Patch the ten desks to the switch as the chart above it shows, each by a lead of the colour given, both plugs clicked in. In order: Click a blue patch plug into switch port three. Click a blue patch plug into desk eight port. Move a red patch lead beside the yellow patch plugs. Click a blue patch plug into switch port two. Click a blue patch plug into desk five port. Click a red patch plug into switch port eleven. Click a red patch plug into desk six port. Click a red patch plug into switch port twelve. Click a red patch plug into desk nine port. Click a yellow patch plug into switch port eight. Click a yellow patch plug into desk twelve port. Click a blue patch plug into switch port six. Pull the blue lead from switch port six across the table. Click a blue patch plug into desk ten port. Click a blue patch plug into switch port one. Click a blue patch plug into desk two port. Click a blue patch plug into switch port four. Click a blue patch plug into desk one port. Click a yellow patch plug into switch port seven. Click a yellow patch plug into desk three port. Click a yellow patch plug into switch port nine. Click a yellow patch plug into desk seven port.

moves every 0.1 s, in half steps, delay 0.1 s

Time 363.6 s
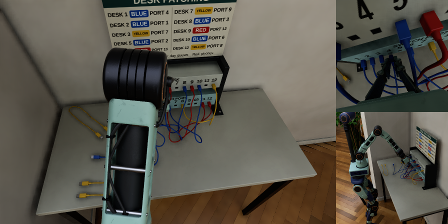C550 R485687400493586551599500514013e485558309

R494500523
R494502529
R495502531
R496500526
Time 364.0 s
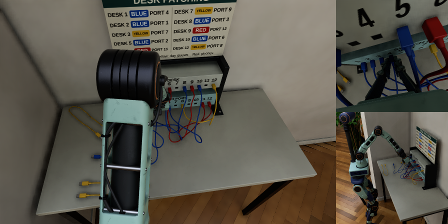C550 R485687402493586550599500514013e481560311

R495502525
R497502518
R497502509
R497500503
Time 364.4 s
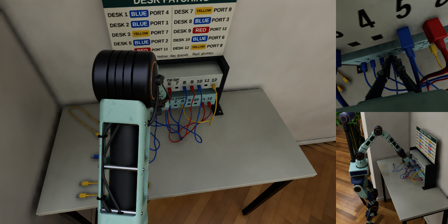C550 R485687402493586550599500514013e482560311

R498500501
R498500501
hold
R498500501
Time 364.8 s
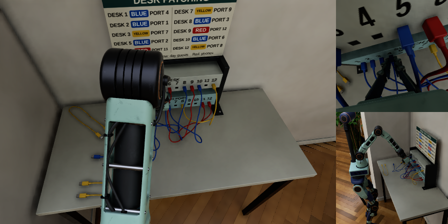C550 R485687402493586551599500514013e484559310

hold
hold
R499500496
hold
R500500494
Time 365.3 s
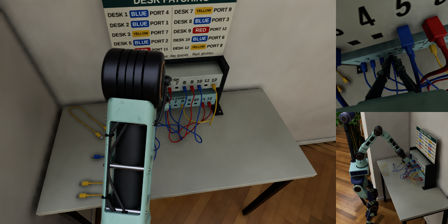C550 R485687402493585551599500513013e485559310

hold
hold
R498500494498500501511
hold
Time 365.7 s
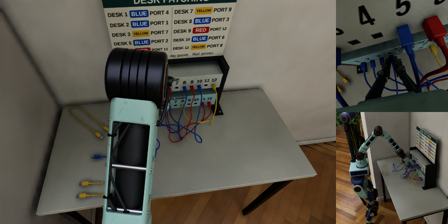C550 R485687402493585552599500513013e485559310

hold
hold
R504496499
R502478487
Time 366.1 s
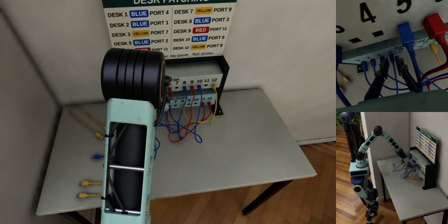C550 R485687401493586551599500513024e485559310

R501456470
R499432454
R496416447500498500500
R489408449498488501500
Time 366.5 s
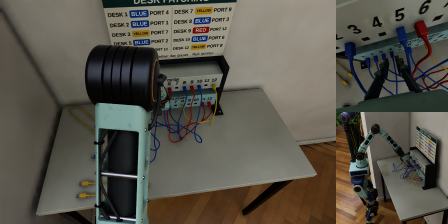C550 R485675394493585551599500514024e479549297

R482408455496480499503e468460422
R470428457495472497500
R454454458493466498500
R448476461493462498500
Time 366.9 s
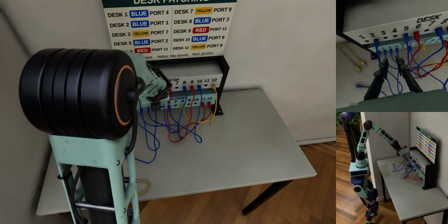C550 R479658384485586548595500530027e476542282

R440492462493460498500
R438506462495460497500
R439514466495462497500
R439526466495462497500
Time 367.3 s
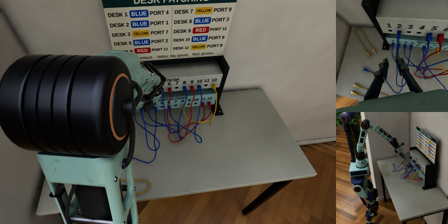C550 R466656375474589538582499557027e476541279

R439536466495462497500
R439544464495462497500
R439546466497464497500
R440546468497462497500
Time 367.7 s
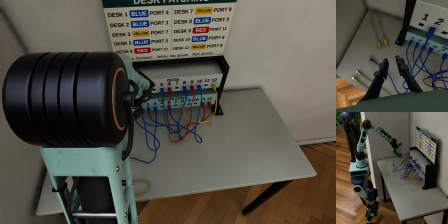C550 R455663368468590528565500576027e475542283

R439548466497462497500
R439548466499462496500
R437548465498462494500
R439548466498464494500
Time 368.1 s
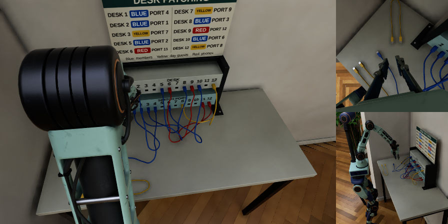C550 R440675360464592515537500593027e471546291

R440550468499464496500e471522536
R448548472499466496500e471524536
R453548475499468496500
R468546483499478498500
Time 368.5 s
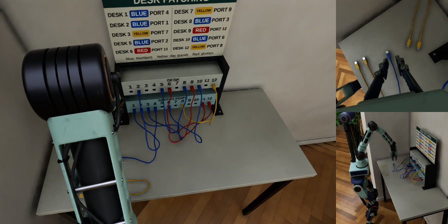C550 R427686353465594504511500599027e465552300

R483540491499488498500
R493522496
R498506499
hold
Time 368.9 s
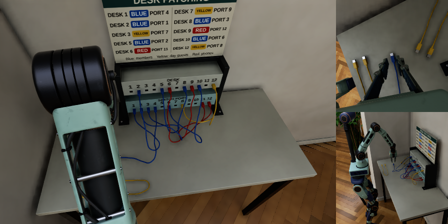C550 R423693351466594500503500600027e464555304

hold
R501522502501498498500
R501544502501498496500
R501550502499500496500
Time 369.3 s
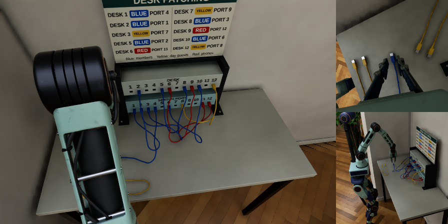C550 R424695351467594501502500600027e464556305

R500542500501500496500
R500530500501500498500
R500520500
R502512499
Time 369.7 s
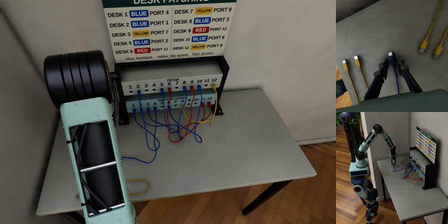C550 R423704351469595501502500600027e462561311

R500506500500500500490
R500506500500500500473
hold
hold
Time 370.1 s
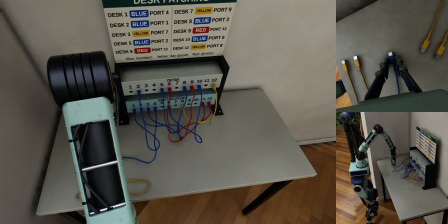C550 R423705351469595500502500600014e462562311

hold
hold
hold
hold
R504480505502502499500
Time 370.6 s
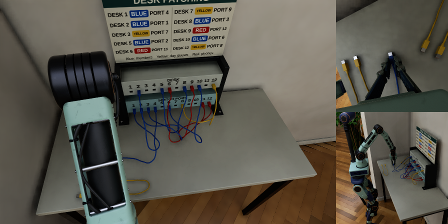C550 R423705351469595500502500600013e462562312

R506456506502506499500
R511440507500518500500
R516436512498530501500
R522440518498534501500e491466450
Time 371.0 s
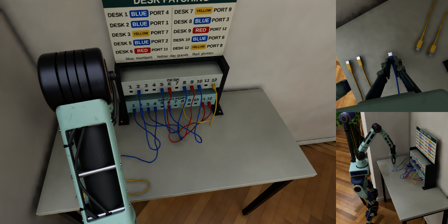C550 R425697352469595503509499600013e463556305

R526446523500534500500e490472455
R529452527500536500500e497478463
R534454529499536498500e501482468
R535458533499536498500e500484473
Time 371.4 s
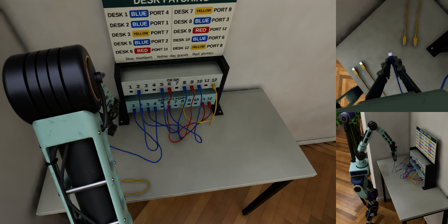C550 R432684358471595512538500592013e462549294

R535460533500536500500e499488475
R537460533500536500500
R537460533500536500500
R535460533500536500500
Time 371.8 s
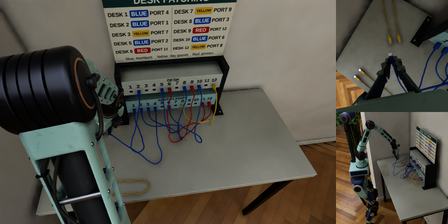C550 R439675365475595519560500580013e462547290

R537460533500536500500
R535460533500536500500
R536460535500536500500
R536460535500536500500
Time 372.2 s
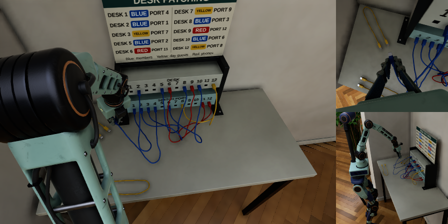C550 R447665373482595525582500558013e462545285

R535460533500536500500
R536460537500538500500
R535464539499536498500
R530472543499532498500
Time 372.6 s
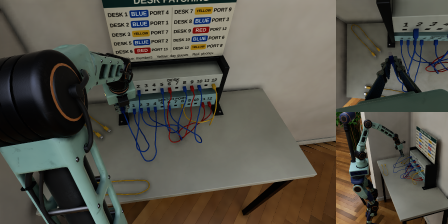C550 R455656381489595529594501533013e459545285

R524478545502530499500
R515492543502522499500
R505502538500512500500e480520529
R502508527e484516524
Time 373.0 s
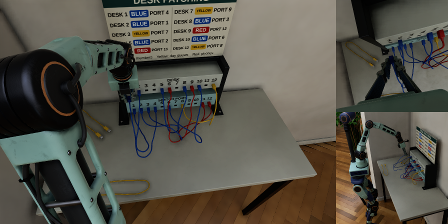C550 R460653389495595530599500515013e457548289

R501508516502500499500
R501504510
R500502506
R499502502
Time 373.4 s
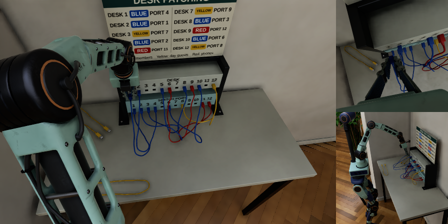C550 R460654394496595531599500513013e454550293

hold
R500500500
hold
hold
R501502504
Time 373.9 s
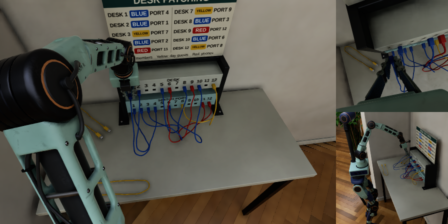C550 R460654394496595531599500514013e454550293

R500506508502500501500
R500508508
R500508506
R498506507
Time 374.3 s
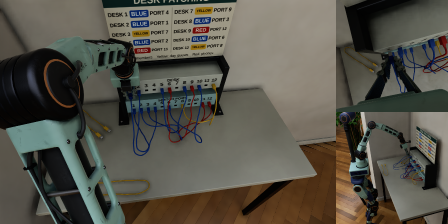C550 R460656396496595532599500513013e454551295

R499506509
R500504508
R500502508
R500500513
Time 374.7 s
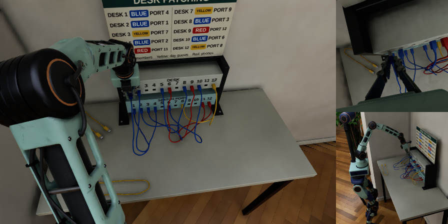C550 R460657397495595531599500514013e454552296

R498500520
R497500526
R495500533
R495502539
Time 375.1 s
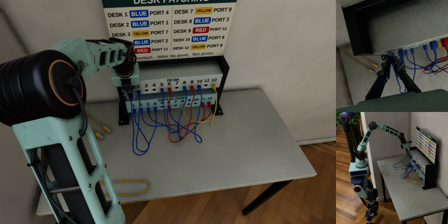C550 R460657397495596529599501514013e454554298

R493502546
R493502546
hold
R495502512
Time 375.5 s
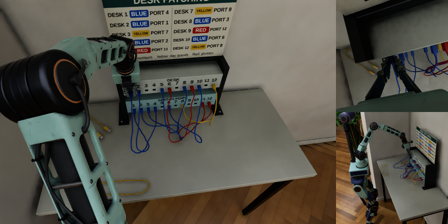C550 R460657400496595530599500513013e453555300

R497502505
R498502499
R499502496
R499500496
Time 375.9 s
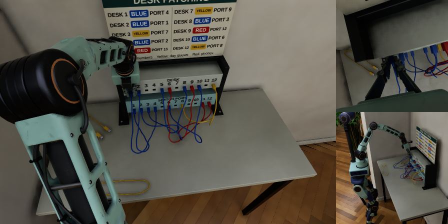C550 R460657400496595532599500513013e454554298

hold
R499500496
hold
R499500496498500501511
hold
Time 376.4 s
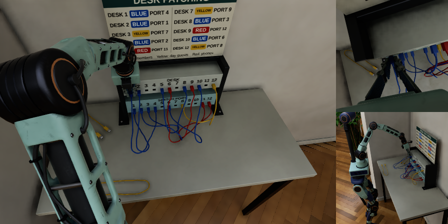C550 R460657400495595532599500513015e454554298

hold
hold
R499498498
R499478490500502500500
R494460481502508499500
